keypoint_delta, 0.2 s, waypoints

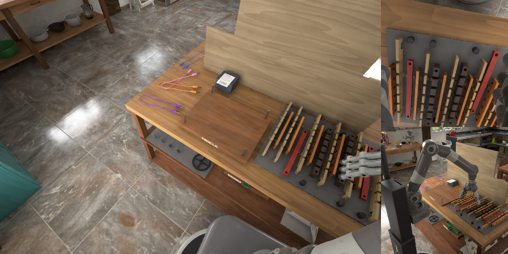R 610 598 219, 0 100 0, -88 0 48, 152, tips 0 -92 176, 30 90 178, 0 90 178, -30 90 178. Base. Camera 872, 0 81 59, 100 0 0

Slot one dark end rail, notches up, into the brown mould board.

R500499499 B545499485
